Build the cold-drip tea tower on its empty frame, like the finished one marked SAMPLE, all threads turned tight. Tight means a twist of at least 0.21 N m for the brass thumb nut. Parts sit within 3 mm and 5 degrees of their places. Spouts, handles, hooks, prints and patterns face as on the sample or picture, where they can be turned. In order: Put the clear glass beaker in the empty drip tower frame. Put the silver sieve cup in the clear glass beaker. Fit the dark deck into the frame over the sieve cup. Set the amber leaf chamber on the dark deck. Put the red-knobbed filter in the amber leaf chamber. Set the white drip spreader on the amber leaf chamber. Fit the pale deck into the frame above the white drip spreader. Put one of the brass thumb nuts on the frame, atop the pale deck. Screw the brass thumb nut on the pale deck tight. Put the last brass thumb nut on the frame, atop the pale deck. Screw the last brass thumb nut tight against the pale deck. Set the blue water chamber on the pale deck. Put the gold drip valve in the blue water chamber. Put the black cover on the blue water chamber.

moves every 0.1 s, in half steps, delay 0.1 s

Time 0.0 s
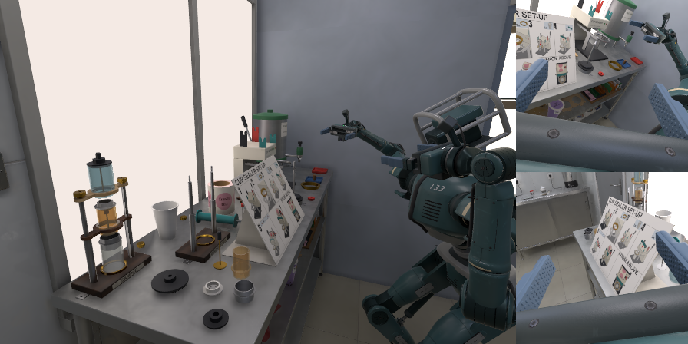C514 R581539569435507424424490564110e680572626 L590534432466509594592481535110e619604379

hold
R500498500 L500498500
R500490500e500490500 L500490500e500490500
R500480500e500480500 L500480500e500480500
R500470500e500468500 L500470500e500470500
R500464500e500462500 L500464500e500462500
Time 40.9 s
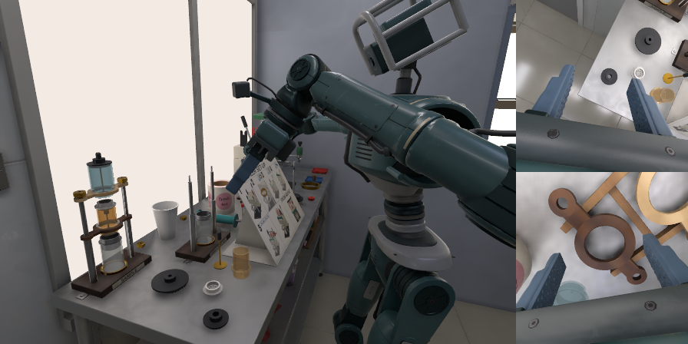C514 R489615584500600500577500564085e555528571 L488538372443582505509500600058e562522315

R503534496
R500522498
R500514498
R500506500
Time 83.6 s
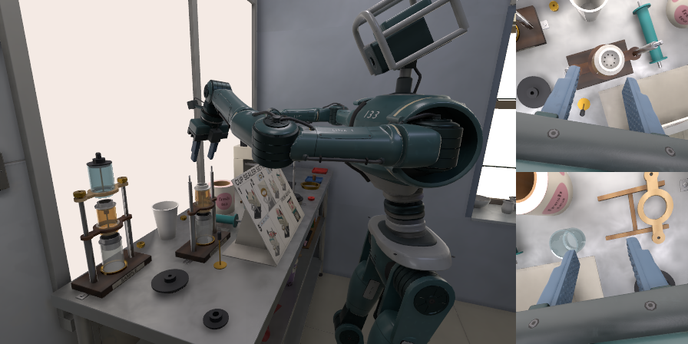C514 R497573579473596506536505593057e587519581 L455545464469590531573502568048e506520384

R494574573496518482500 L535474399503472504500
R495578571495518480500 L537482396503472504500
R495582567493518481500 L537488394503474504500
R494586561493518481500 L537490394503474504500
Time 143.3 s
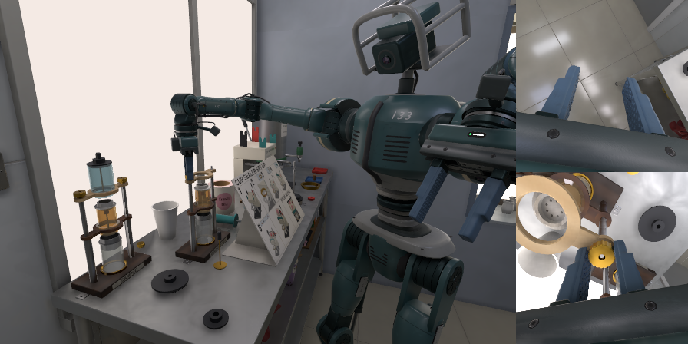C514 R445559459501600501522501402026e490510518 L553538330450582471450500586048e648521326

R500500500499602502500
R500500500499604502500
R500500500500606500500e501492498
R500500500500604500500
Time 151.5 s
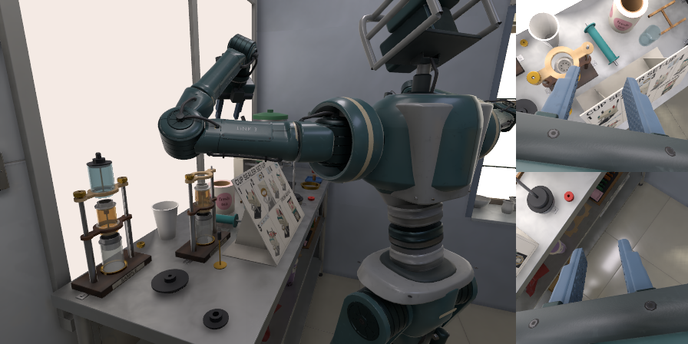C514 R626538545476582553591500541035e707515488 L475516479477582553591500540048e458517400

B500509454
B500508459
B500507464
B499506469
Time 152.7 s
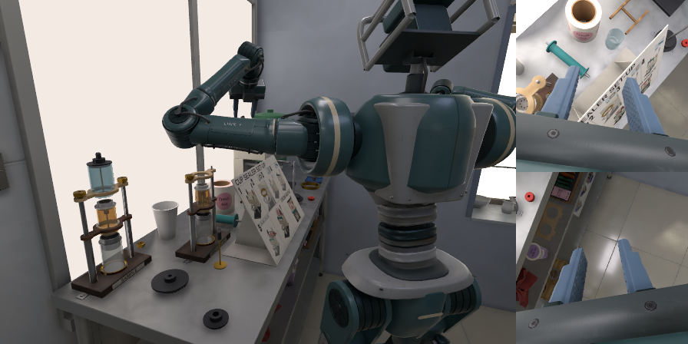C514 R647538534488582556598500521035e714515464 L485516499488582556598500521048e453517424

R500514500e500514500 L500514500e500514500
R500528500e500530500 L500528500e500530502
R500540500e500542500 L500542500e500542502
R500550500e500544498 L500550500e499544496
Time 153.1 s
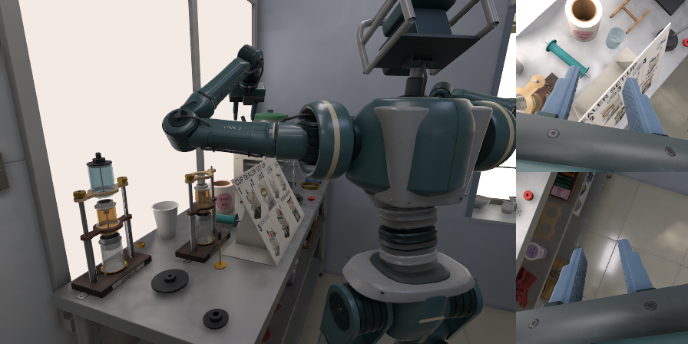C514 R647542534488582556598500521035e714520464 L485520499488582556598500521048e453523424

R500552500e500544498 L500550500e499542494
R500544500e500542498 L500544500e500542498
R502544500e500544500 L500544500e500544500
R500540500e500542500 L500542500e500542502
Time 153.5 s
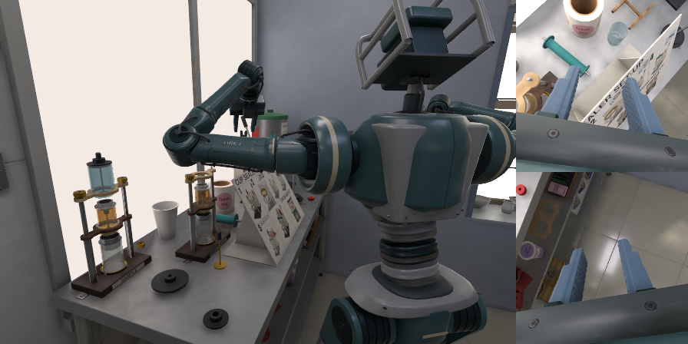C514 R647551534488582556598500521035e714527464 L486529499488582557598500521048e453529423

R500540500e500540500 L500540500e500538500
R500538500e500540500 L500538500e500540500
R500542500e500542500 L500542500e500542500
R500542500e500542500 L500542500e500542502
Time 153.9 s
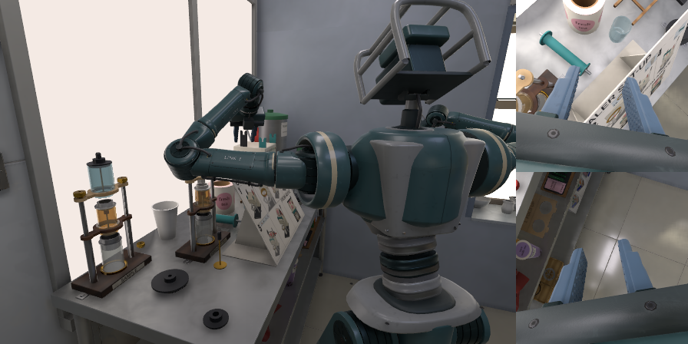C514 R647560534488582556598500521035e714536464 L486538499488582556598500521048e453538423

R500540500e500540500 L500540500e500540502
R500536500e500538500 L500536500e500538500
R500534500e500540502 L500534500e501538504
R500526500e500536502 L500526500e501536508
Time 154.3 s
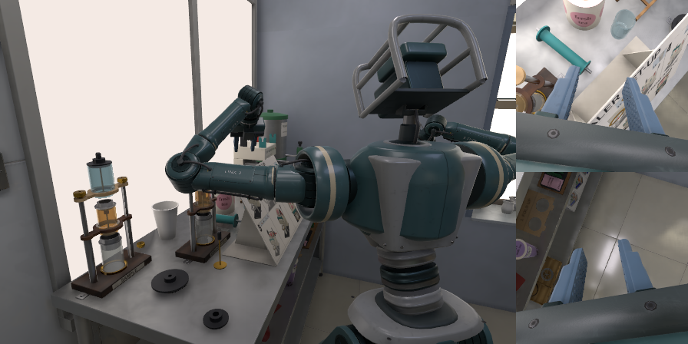C514 R647569534488582556598500521035e714546464 L486547499488582556598500521048e453549423

R500514500 L500514500
hold
hold
hold
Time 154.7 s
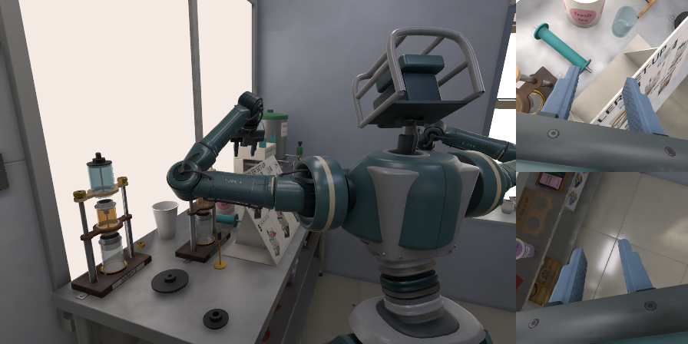C514 R647572534488582556598500521035e714549464 L485550499488582556598500521048e453551424

hold
L500488500
L500476500
L500466500
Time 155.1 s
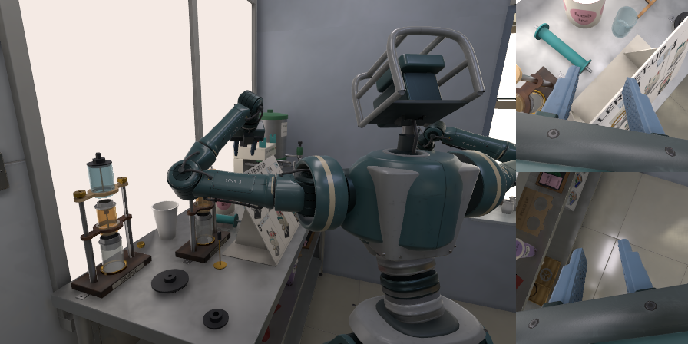C514 R647572534488582556598500521035e714549464 L485547499488582556598500521048e453550425

L494466499
L477478494
L454498486498502500500
L426512480492504501500
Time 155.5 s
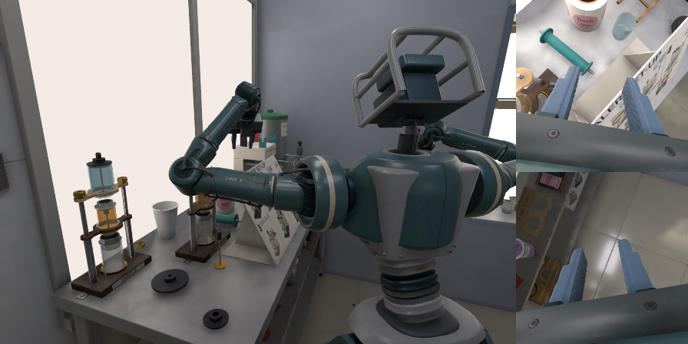C514 R647572534488582556598500521035e714549464 L482543499488582556598500521048e454549427

L409518475486508500500
L403520472482510499500
L400522470480512501500
L400524470480512501500
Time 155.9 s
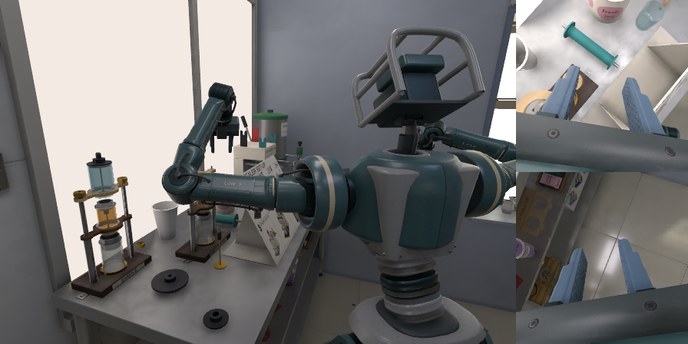C514 R647572534488582556598500521035e714549464 L463546493492587548599501514048e452551417

L399526472480512501500
L401528472478514500500
L402530470478514500500
L402532470480512501500e501492506
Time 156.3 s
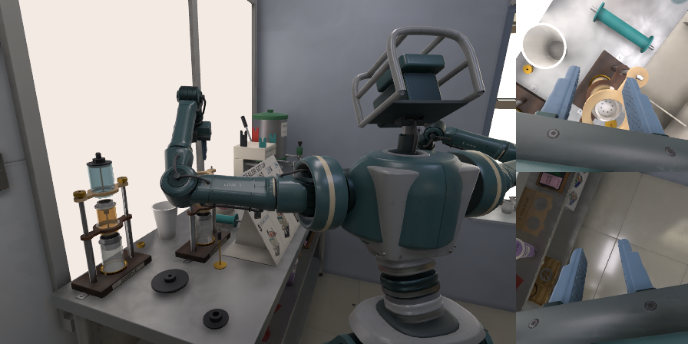C514 R647572534488582556598500521035e714549464 L442552487496594535600502504048e452552414

L401534472480512501504e503482509
L403536472477512502500e504478515
L405538473477512502500e504478525
L407544473479512503500
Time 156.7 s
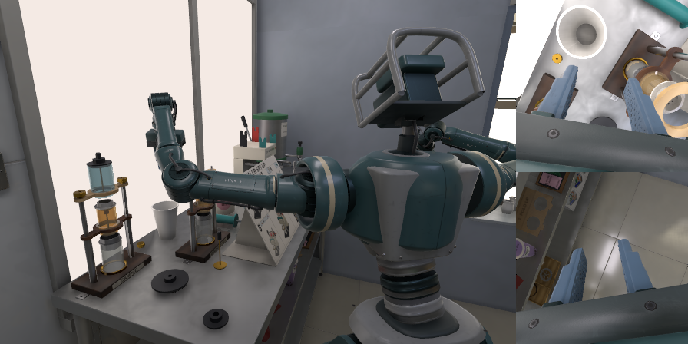C514 R647572534488582556598500521035e714549464 L422559481499598520600502495052e452549416

L409550475480514501500
L415560476480512501500
L424570480482510501500
L444582485487508504500
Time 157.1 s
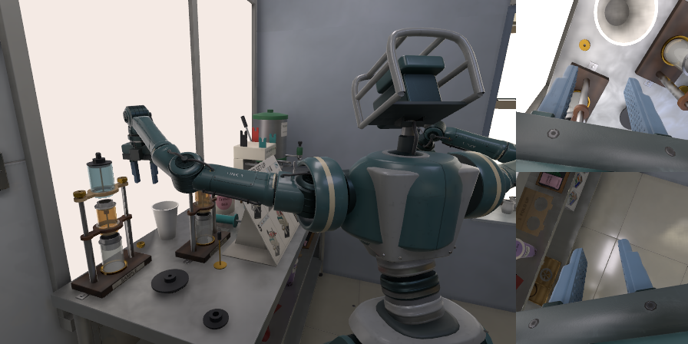C514 R647572534488582556598500521035e714549464 L403571475501600506599500486052e454546425

L465592492491506503500
L482602497
L494606501500500502500
L498606500
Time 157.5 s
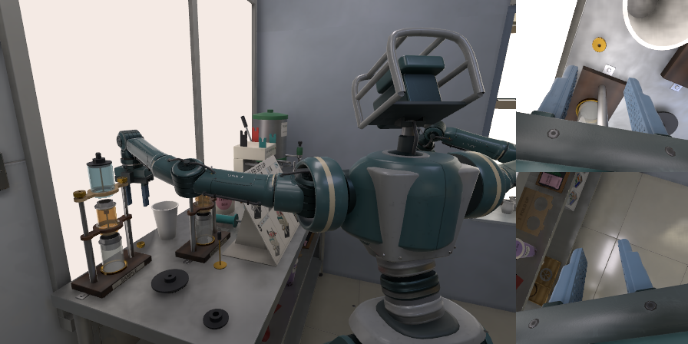C514 R647572534488582556598500521035e714549464 L397591474501600500598500482052e454551428

L500602500
L500596502
L500586502
L500562500
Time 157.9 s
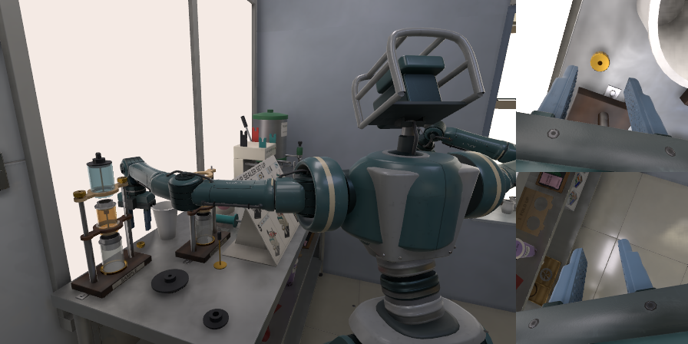C514 R647572534488582556598500521035e714549464 L397614474500600500598500482052e453560423

L500538500
L500518500
hold
hold
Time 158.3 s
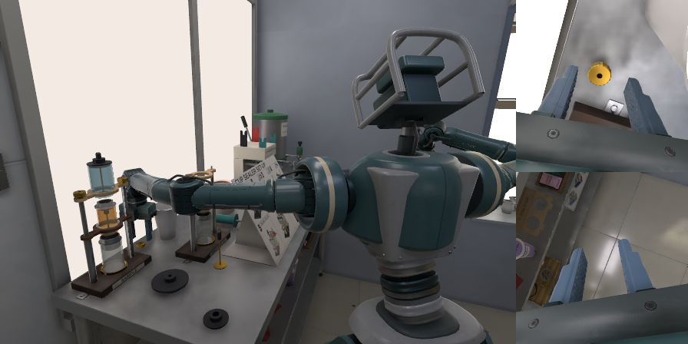C514 R647572534488582556598500521035e714549464 L397620473500600501598500482052e453561423

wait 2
L498506500
L496514497
L496524497
L496526497
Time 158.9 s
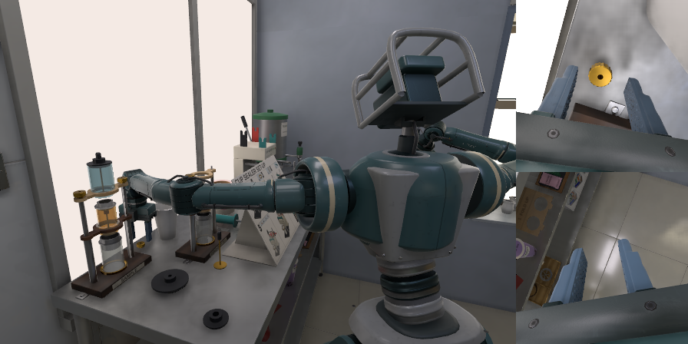C514 R647572534488582556598500521035e714549464 L396621473500600501598500483052e453562423

L498522498
L500516500
hold
L500502500
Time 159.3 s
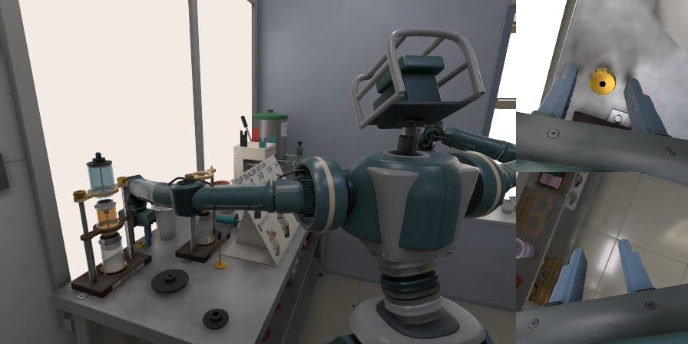C514 R647572534488582556598500521035e714549464 L396625473500600501598500482052e453563424

L500500500500500500471
hold
L500500500
hold
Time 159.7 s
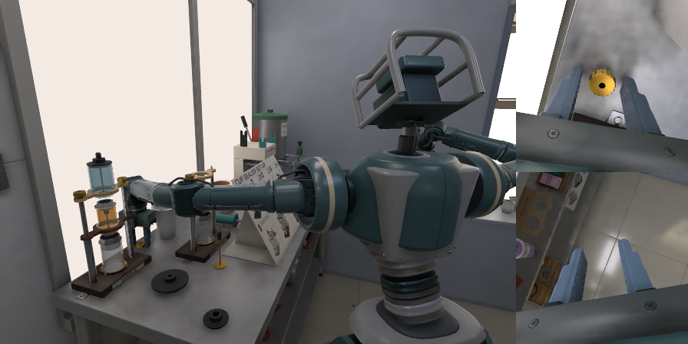C514 R647572534488582556598500521035e714549464 L396626473500600501598500482038e453563424

hold
hold
hold
L500500500500500500493
L500500500500500500504
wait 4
L500486500
L500470500
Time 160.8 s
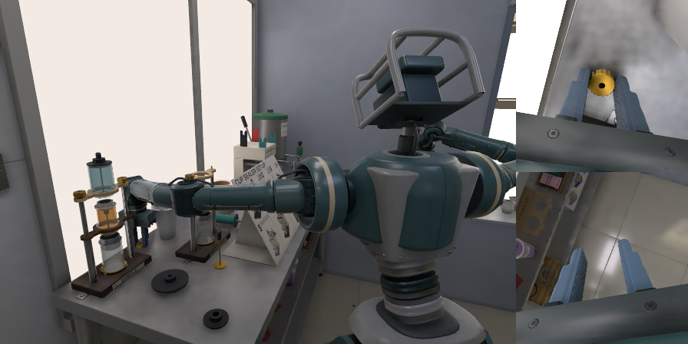C514 R647572534488582556598500521035e714549464 L396626473500600501598500482027e453563424

L500448500
L500432500
L500420500
L500416500
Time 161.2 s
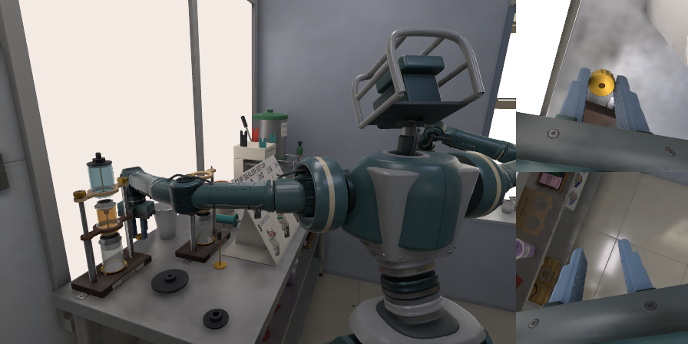C514 R647572534488582556598500521035e714549464 L396614473500600501598500483027e453559423

L500418500
L502422500
L502440500
L500460498
